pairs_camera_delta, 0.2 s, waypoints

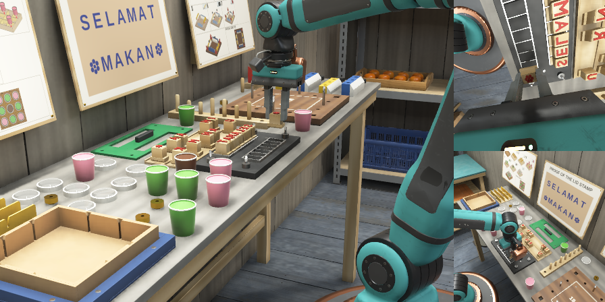R 119 -88 1438, 0 95 31, -90 -13 41, 27. Camera 455, -1 -95 -31

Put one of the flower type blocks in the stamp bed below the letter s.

position x=+0 y=+2 z=+1 rotation rx=+0.1 ry=+0.0 rz=-0.1 grip=-9
